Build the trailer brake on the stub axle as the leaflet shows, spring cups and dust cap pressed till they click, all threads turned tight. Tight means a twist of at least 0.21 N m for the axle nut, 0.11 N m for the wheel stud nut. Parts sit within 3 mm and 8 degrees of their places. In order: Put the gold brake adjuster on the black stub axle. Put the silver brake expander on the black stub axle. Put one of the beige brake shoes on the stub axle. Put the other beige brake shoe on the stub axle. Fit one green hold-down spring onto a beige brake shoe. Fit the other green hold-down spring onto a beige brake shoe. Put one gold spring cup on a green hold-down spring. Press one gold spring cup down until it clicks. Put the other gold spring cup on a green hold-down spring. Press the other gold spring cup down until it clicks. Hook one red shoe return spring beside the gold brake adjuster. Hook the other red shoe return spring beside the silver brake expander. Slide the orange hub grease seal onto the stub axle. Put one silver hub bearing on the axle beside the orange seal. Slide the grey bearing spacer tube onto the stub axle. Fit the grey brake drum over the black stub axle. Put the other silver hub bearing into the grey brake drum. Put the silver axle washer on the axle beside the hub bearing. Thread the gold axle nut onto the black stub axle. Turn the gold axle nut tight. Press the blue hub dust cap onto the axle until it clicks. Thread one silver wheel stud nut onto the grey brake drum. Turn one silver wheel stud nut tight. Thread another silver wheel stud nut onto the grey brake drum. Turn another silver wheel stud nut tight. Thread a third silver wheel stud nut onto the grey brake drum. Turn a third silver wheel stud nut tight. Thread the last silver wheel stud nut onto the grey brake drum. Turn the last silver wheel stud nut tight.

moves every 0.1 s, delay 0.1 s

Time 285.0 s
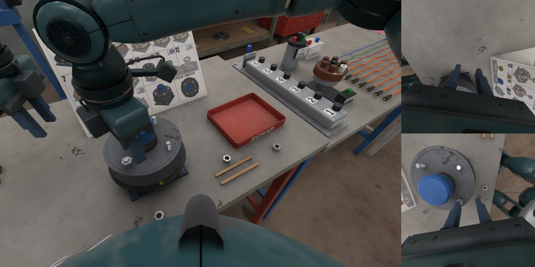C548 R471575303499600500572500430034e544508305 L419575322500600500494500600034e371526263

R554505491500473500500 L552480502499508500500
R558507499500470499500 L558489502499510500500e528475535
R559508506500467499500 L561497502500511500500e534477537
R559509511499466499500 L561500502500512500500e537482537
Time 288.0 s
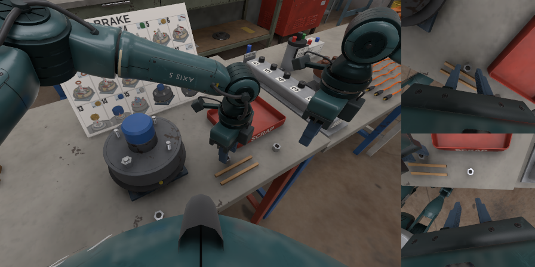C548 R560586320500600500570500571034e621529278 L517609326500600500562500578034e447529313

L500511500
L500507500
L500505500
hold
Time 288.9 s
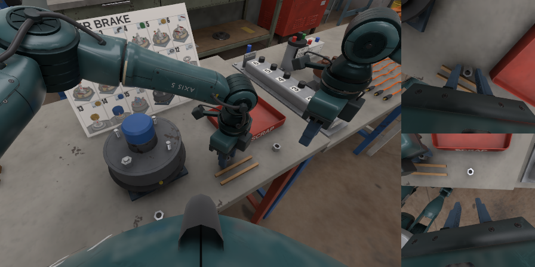C548 R560586320500600500570500571034e621529278 L517614326500600501562499578029e448532313

hold
hold
hold
R499502502 L499497500
R497506506500499500500 L499492500
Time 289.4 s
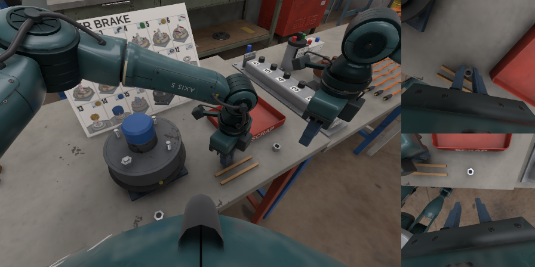C548 R560586320500600500570500571034e621529278 L517614326500600501562499578018e448532313

R494511513500492500500 L499483500
R491517519500480501500 L497473500500499500500
R490522522500471501500e488505517 L490462501500497500500
R490525521500467500500e486506518 L480454500499495500500
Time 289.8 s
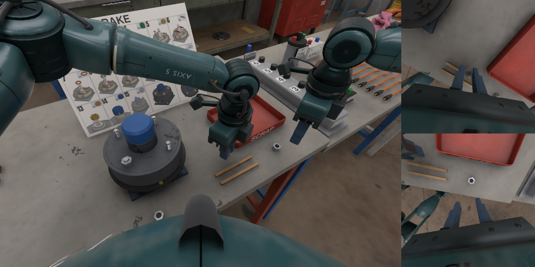C548 R557592327500600500554500584034e618530282 L516604326500600501561499579018e446528313

R492526517500469500500e488509515 L471451500499494500500
R494526512500474500500e491511511 L462455500500493501500
R497521507501483500500e495508506 L455459501500492501500
R499515503501493500500 L451464501499491500500e454479482
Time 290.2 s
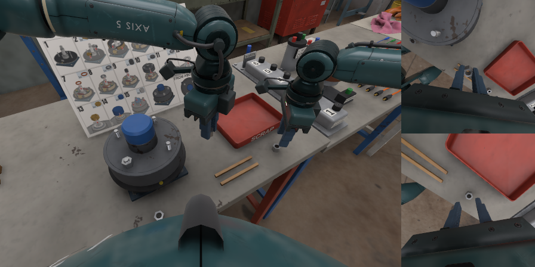C548 R554603334500600499514501599034e612534289 L502584326500600501553499585018e432516310

R499508501 L448469501499491500500
L446473501500491501500
R500500500500500500500 L444476501500491501500
L444480501499492501500
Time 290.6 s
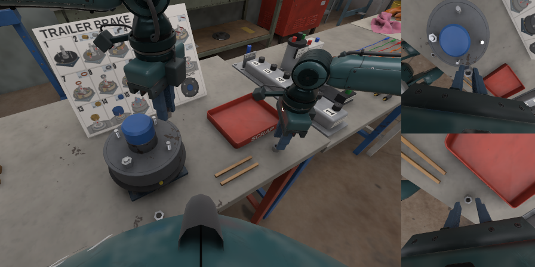C548 R554606334500600500511500599034e612536290 L479570327500600501541499591018e411509301

L447489501499493500500
L454500502500494500500
L463512502500495501500
L473523501500496501500
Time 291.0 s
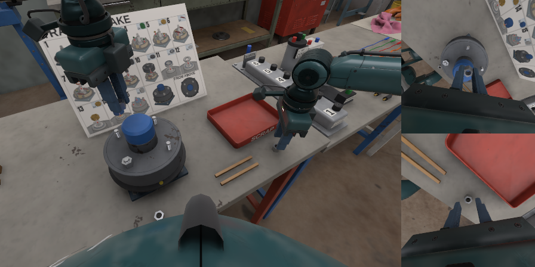C548 R554606334500600500511500599034e612536290 L457567327501600500531499595018e394511290

L483529500500496500500
L492528501500497500500
L497522500e499506501
L499514500e500503501
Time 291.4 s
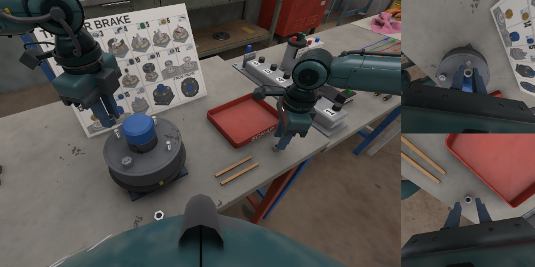C548 R554606334500600500511500599034e612536290 L450579327500600500526500596018e388517287

L500507500e500502501
L500503500e501500501
hold
hold
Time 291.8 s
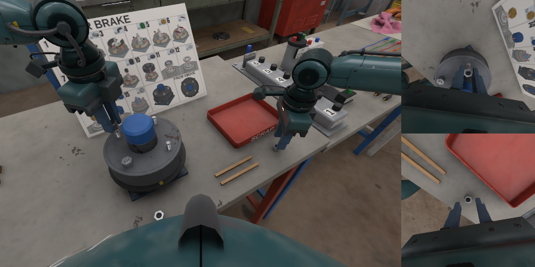C548 R554606334500600500511500599034e612536290 L450582327500600500526500596018e388517287

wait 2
L501501501
L501502501
L500504500
L500506500
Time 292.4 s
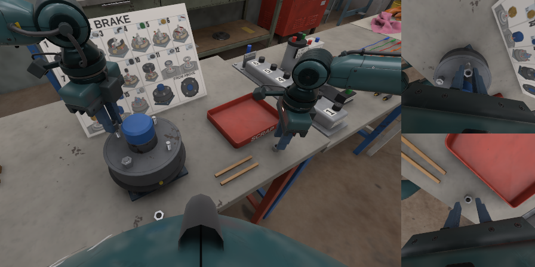C548 R554606334500600500511500599034e612536290 L450583328500600500527500596018e388517287

L500509500
L500511500
L500510500
L500508500
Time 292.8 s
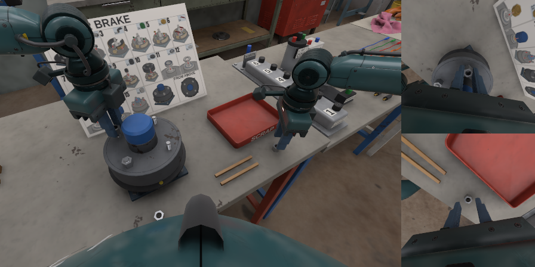C548 R554606334500600500511500599034e612536290 L450587327500600500527500596018e388519288

hold
hold
hold
L501501500501512499500
L501501500501527499500
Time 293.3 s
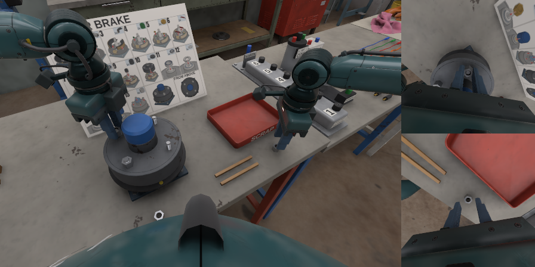C548 R554606334500600500511500599034e612536290 L450588327500600500527500596018e388520288

L501501500500541500500
L501501500500551500500e500503501
L501501500500555499500
L501501500500556499500
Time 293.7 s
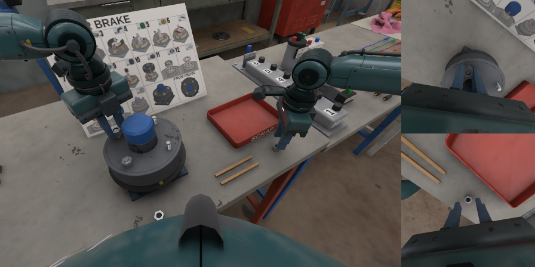C548 R554606334500600500511500599034e612536290 L450588327500600500575500566018e387521288

L501501500500557499500e499503500
L501501500500556499500
L501501500500557499500
L501501500500557499500
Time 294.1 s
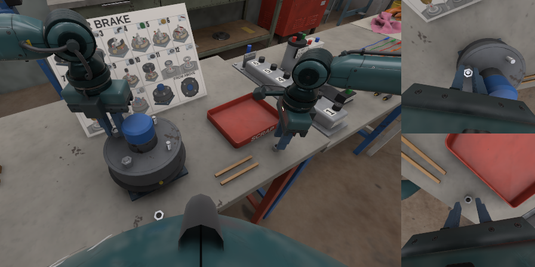C548 R554606334500600500511500599034e612536290 L450588327500600500599500488018e387523289

L501501500500557499500e499503500
L501501500500557499500
L501501500500557499500
L501501500500556499500e499503500
